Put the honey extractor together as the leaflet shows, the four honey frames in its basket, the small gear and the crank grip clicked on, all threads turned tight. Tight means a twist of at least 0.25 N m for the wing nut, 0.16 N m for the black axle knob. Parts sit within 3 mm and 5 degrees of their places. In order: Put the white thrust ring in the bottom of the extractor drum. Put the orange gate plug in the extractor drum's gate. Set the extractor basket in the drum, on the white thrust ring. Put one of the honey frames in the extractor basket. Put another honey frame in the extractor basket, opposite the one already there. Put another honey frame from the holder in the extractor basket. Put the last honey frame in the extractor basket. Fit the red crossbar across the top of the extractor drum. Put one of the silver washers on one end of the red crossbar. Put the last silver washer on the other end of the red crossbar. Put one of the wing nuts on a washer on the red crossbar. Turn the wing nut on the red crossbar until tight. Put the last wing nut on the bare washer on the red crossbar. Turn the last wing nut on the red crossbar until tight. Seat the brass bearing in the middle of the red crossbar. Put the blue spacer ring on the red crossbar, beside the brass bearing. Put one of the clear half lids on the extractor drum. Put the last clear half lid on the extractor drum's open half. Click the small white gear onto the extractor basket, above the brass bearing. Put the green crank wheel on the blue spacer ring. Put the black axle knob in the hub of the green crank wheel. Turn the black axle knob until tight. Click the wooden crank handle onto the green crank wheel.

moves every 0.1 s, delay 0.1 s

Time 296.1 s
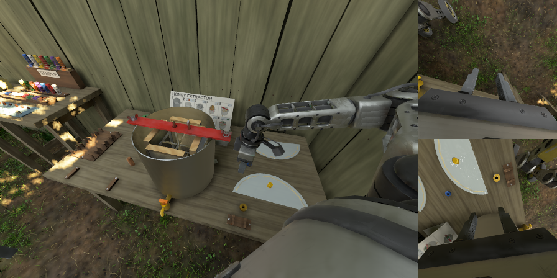C544 R532610327498600500463500407047e600538310 L362621264500600500401500513040e376540198 E472544

R511551470500494499500
R512553473500496499500
R511554480
R508553486
R505546492500500500500
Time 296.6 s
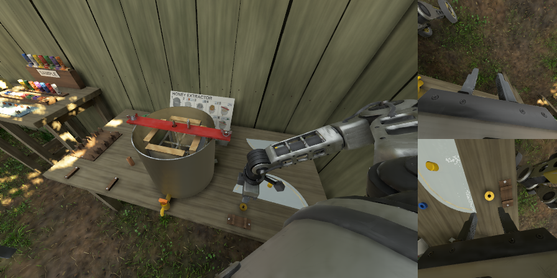C544 R537638312500600500476500403047e598547310 L362620264500600500401500513040e376540198 E472544

R502534497
R500520500
R500507500
hold
hold
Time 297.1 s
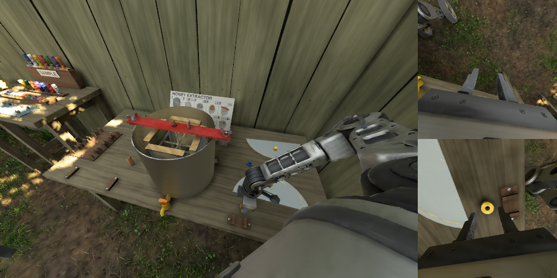C544 R538656309500600500475500403047e593555311 L362620264500600500401500513040e376540198 E472544

hold
hold
R500505500e495501503
R500511500
R500514500
R501514500499500499500
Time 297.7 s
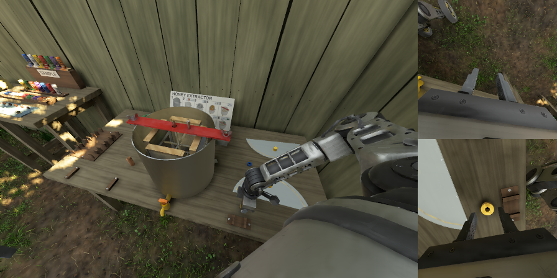C544 R539658309500600500476500403047e592555312 L362620264500600500401500513040e376540198 E472544

R500513500
R500511499500500500500
R500507500
hold
hold
